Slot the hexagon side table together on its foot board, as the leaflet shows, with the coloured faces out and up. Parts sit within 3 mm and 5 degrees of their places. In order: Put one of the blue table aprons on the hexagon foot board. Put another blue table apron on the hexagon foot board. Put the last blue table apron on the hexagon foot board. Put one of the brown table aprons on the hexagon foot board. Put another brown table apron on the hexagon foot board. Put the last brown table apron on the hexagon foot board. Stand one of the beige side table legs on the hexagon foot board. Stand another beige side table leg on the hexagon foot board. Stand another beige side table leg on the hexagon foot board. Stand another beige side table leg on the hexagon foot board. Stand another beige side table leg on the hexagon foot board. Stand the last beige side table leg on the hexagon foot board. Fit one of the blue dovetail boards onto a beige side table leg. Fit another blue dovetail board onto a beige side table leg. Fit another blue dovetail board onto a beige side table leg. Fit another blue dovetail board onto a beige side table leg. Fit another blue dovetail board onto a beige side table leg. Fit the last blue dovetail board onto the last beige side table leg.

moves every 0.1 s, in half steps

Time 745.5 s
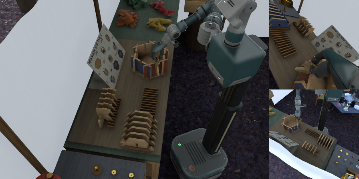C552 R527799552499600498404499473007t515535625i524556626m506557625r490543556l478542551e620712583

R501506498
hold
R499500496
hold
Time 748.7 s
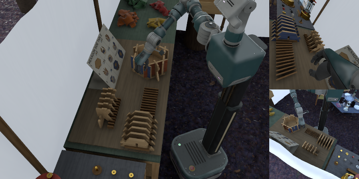C552 R500797522502600499421501439021t515529624i524565625m506565625r490540564l478539556e576712588

R409500394501460502500r500500502l500500502
R408498396501460502500
R410498398501460502500l501500502
R410498398501460502500
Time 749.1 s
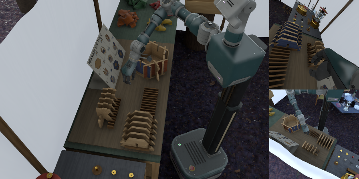C552 R481798502502600500441501420022t515529624i524565625m506565625r490540566l479539559e545710577

R410498398501460502500
R410498398501462502500l500500501
R410498398501464502500
R412498397501466502500e415532392
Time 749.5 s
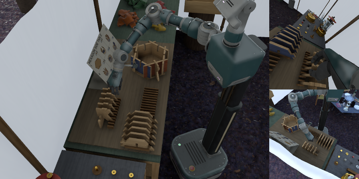C552 R462798481502600501464501407022t515529624i524565625m506565625r490540566l479539560e523713558

R413502399499468504500e420536381
R414510403499470504500
R423520413501476502500
R448526437501484502500
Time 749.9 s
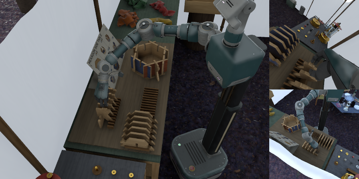C552 R445801462501600500482501402022t515529624i524565625m506565625r490540566l479539560e509721533

R472528466
R492518492
hold
R502498501
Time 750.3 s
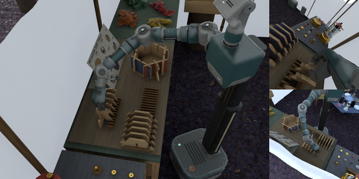C552 R443804460500600500484500401021t515529624i524565625m506565625r490540566l479539560e508726525

R502500499500500500500
hold
R503498497
R505500497
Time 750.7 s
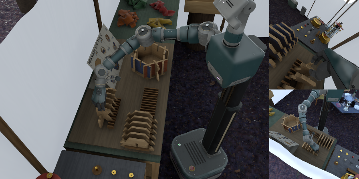C552 R443804459500600500484500401021t515529624i524565625m506565625r490540566l479539560e508726525

R506506498
R506518498
R505528497
R505534497498500501500
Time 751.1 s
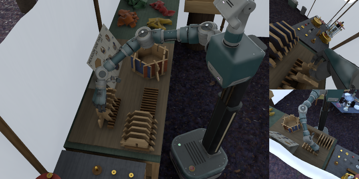C552 R443808459500600500484500401021t515529624i524565625m506565625r490540566l479539560e508728524

R503532497
R504524499t500504500i500495500m500495500
R504514499
Rt500504500i500495500m500495500
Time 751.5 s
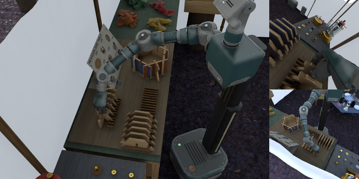C552 R443813459500600499484499401014t515532624i524561625m506561625r490540566l479539560e509732522

R504500499t500504500i500495500m500495500
Rt500504500i500495500m500495500
Rt500499500i500494500m500495500
Rt500504499i499498499m500499499
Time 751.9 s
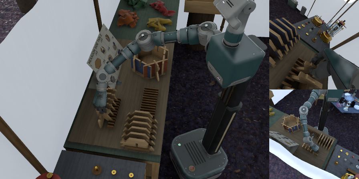C552 R443813459500600499484499401010t515532625i524556626m506556626r490540566l479539560e509732522

Rt501511497i499497498m500497498r500500497l500500498
Rt502518494i499495497m500495497l501500497
Ri499493497r500500497
R509498502i498492497m500493496r500500497l501501497
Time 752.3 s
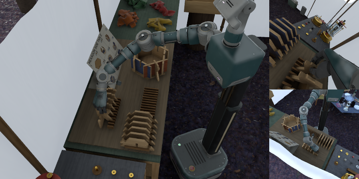C552 R443813459500600499484499401007t516535624i524557625m506557625r490540563l479539557e509732522

Rt501515495i498491497m499492496r500500497
Rr500500497l500500498
Rr500500497l500500498
hold
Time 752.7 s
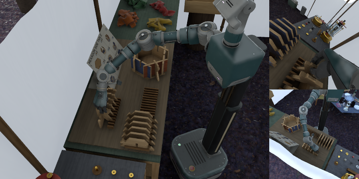C552 R443813459500600499484499401007t515535624i524557625m506557625r490540559l479540553e509732523

Ri498492497r500501498l500501498
R506492498e497492495
R504484499
R504470499t503515495r500501498l500501499
R504454499
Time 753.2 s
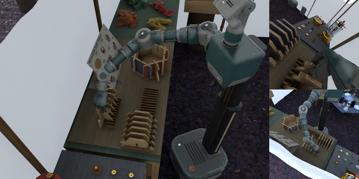C552 R444811459500600499484499401007t515535624i523557625m506557625r490541557l478541552e508730524

R504428499
R502404499m500493497r499502499
R504382499e494434524
R504368501
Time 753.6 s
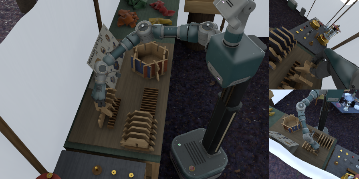C552 R444794459500600499484499401007t515535624i523557625m506557625r490543556l478542551e508720529

R519372518
R544390542
R569426573
R584462591
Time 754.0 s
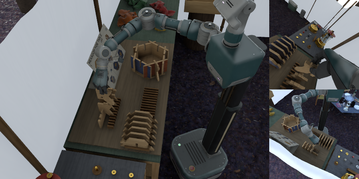C552 R450772467500600499484499401007t515535624i523557625m506557625r490543556l478542551e513708544

R593490599
R595500599
R595502599
R595502601502498499500
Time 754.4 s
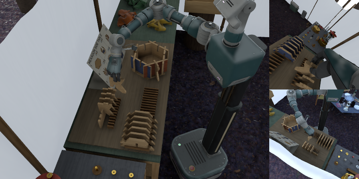C552 R469771487500600499483499401007t515535624i523557625m506557625r490543556l478542551e530708566

R595502601
R597502600
R595502601
R595502601
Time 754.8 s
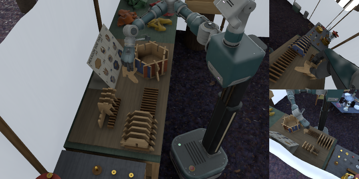C552 R487771508499600500484499401007t515535624i523557625m506557625r490543556l478542551e552709581

R595502601
R593500601
R593500601
R593500601502500499500
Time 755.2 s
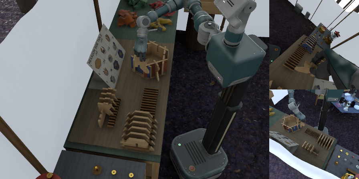C552 R506771529499600499484499401007t515535624i523557625m506557625r490543556l478542551e578708588

R595502599
R595502601
R593502601501500498500
R593500601
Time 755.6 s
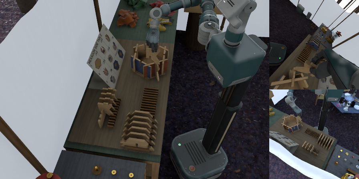C552 R525771550499600500484500401007t515535624i523557625m506557625r490543556l478542551e603706587

R591502600
R591504600
R583522592
R573550580
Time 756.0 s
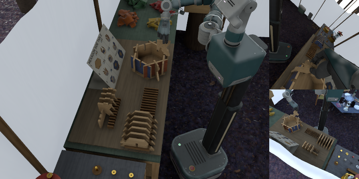C552 R543773570499600500484500401007t515535624i523557625m506557625r490543556l478542551e621705582

R550570555
R524572529
R504558507e506596492
R498536499e511594489
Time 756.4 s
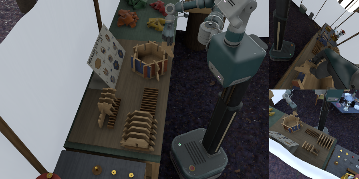C552 R550786578500600500484500401007t515535624i523557625m506557625r490543556l478542551e623712581

R498516494e504552493
R501504496
hold
hold
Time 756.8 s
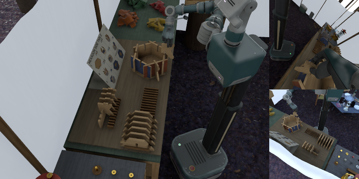C552 R550789577500600500484500401007t515535624i523557625m506557625r490543556l478542551e624719580

hold
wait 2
R497498497
R495498495
hold
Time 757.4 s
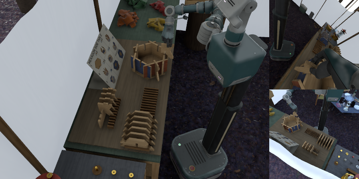C552 R549789577500600500484500401007t515535624i523557625m506557625r490543556l478542551e624719580

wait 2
R499500496
R499502496t501515495i499493498
R499504496
R497508497498500501500
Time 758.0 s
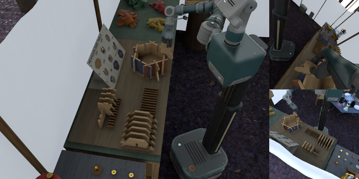C552 R549789577500600500484500401007t515535624i524557626m506557625r490543556l478542551e624719580

R497510497496500501500
R497512497
R499512498
R499512498
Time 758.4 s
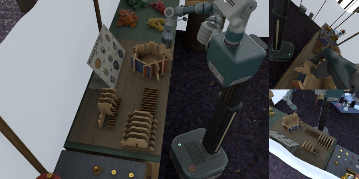C552 R549792577500600498484498401007t515535624i524557626m506557625r490543556l478542551e623720580

R499510496
R497510497
R497510497
R499512498
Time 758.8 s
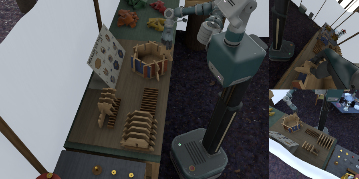C552 R549794577500600498484498401007t515535624i524557626m506557625r490543556l478542551e622721580

R499512498
R499512498
R499510496
R499512496
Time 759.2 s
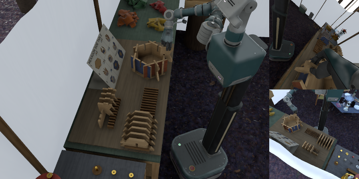C552 R549797577499600498484498401007t515535624i524557626m506557625r490543556l478542551e622722580

R499512496
R499510498
R499508498
hold
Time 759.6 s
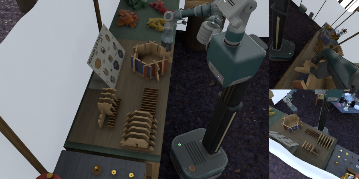C552 R549799577500600498484498401007t515535624i524557626m506557625r490543556l478542551e621723581

hold
hold
R499504496
R499512496
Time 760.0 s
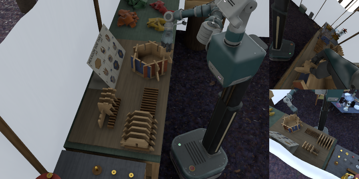C552 R549800577500600498484498401007t515535624i524557626m506557625r490543556l478542551e621723581

R499524498498500499500
R500532500
R499540498498500499500
R499542496
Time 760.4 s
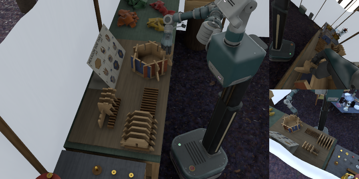C552 R549807577500600496484496401007t515535624i524557626m506557625r490543556l478542551e619726581

R499536496
R499526498
R499518498
R499514498
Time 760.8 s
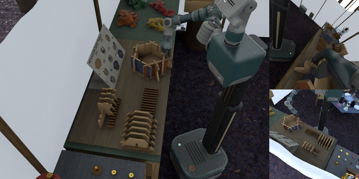C552 R549812577500600496484496401007t515535624i524557626m506557625r490543556l478542551e617728581

R499510496
R499506496
hold
hold
R499502498t501508498i499496499m500496499
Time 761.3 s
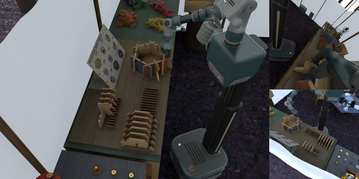C552 R549813577500600496484497401007t515535624i524557626m506557625r490543556l478542551e617729581

Rt501500500i500499500m500499500
Rt500499500i500501500m500501500
Rt500499500i500502500m500502500
Rt500499500i500503500m500503500
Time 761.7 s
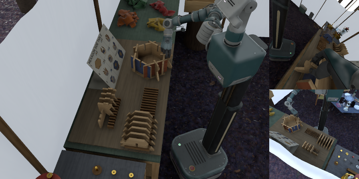C552 R549813577500600496484497401011t515533624i524559626m506559626r490543556l478542551e617729581

Rt500498500i500503500m500503500
Rt500496500i500503500m500503500
Rt500498500i500504500m500503500r500498504l501498503
Rl500499503
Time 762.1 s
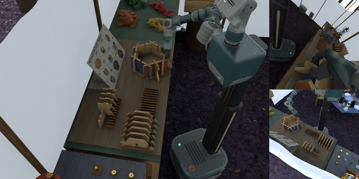C552 R549813577500600496484497401018t515530624i524563626m506563626r490542558l478541553e617729581

Rr500498506l500498505
R499494498t500498500i500503500m500503500r500500504l500500503
R499486498r500500504l500500503
R498466494t500498500l501500502
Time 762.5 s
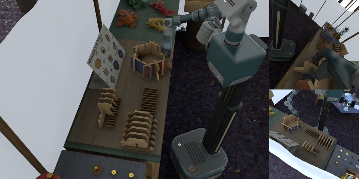C552 R549812577500600496484497401023t515528624i524566626m506566626r490541563l478540557e617729581

R496442493r500500502
R479430475r500500502
R450434445l500500501e482484511
R422452419r500499501e455500516
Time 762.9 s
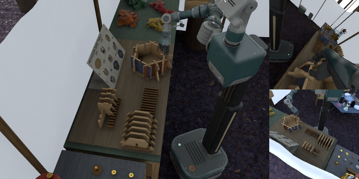C552 R543799570500600497484497401024t515528624i524567626m506566626r490541566l478540559e618724582

R406476405l500499501
R403492402t500501500i500498500m500499500
R405498399
R405498399
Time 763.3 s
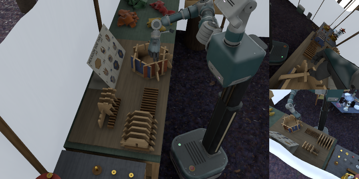C552 R524797551501600497484497401022t515528624i524565626m506565626r490540566l478539560e602724586

R405498399502500501500
R405498401e370462508
R406498403e352442496
R406500403e346436483
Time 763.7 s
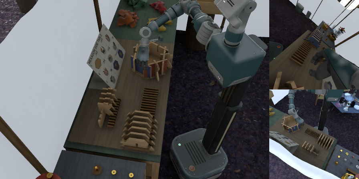C552 R505797532501600498484498401021t515529624i524565626m506565626r490540566l478539560e576717587

R405500401e352452465
R408500396e362474450
R407498399501500502500e375488442
R409498400
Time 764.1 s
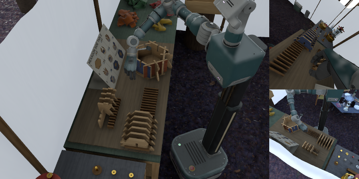C552 R485798511501600499484499401021t515529624i524565626m506565626r490540566l478539560e547710578

R408496403
R410496402501500502500
R410498402
R410500402
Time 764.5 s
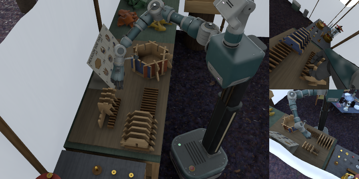C552 R466797492501600499485499401021t515529624i524565626m506565626r490540566l478539560e526709562

R410502402502502501500
R413508405
R416516411e438532384
R433526429e457542400
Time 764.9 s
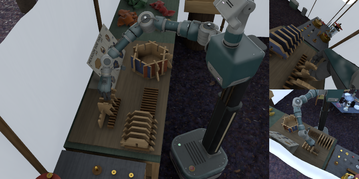C552 R448800473501600500484500401021t515529624i524565626m506565626r490540566l478539560e511714540

R459530455e478546431
R485528483e491542465
R498512499
hold
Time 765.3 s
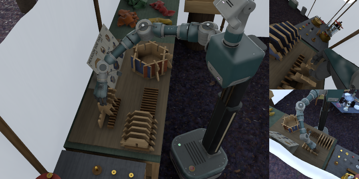C552 R444805469501600500484500401021t515529624i524565626m506565626r490540566l478539560e509721531

hold
hold
hold
hold
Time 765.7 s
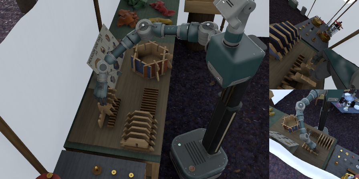C552 R444804469500600500484500401021t515529624i524565626m506565626r490540566l478539560e509721531

R506496500
hold
hold
hold
R504506499
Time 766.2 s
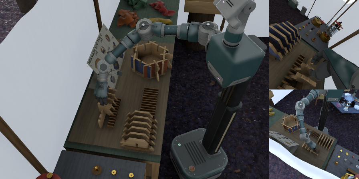C552 R445804469500600500484500401021t515529624i524565626m506565626r490540566l478539560e509720532

R504512499
R506524498501502502500
R504532499
R506534498
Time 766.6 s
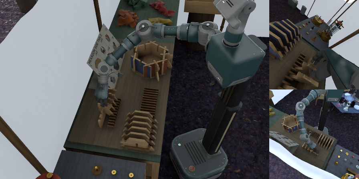C552 R445809469500600500483500401021t515529624i524565626m506565626r490540566l478539560e509723531

R504526499t500502500i500495500m500497500
R504518499t500504500i500493500m500494500
R504510499t500504500i500493499
Rt500504500i500492499m500494500
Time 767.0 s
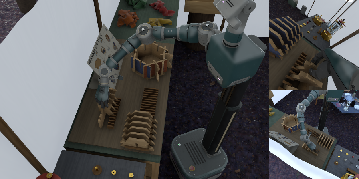C552 R445813469500600500483500401012t515532624i524558626m506560626r490540566l478539560e509726529

Rt500504500i500494500m500494500
Rt500499500i499500500m500494500
Rt500504499i499497499m500498499
Rt501511497i499495498m499497498r500501498l501500499
